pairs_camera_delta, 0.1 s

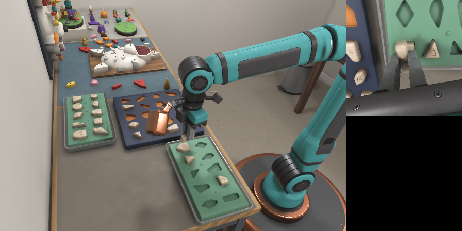R 48 63 842, -5 78 63, 52 56 -65, 14. Base. Camera 673, 6 -77 -64

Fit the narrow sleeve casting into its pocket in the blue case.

position x=-48 y=-49 z=+56 rotation rx=+0.9 ry=-3.2 rz=-2.4 grip=-14 | base forward=+0 left=+0 turn_left=+0.0
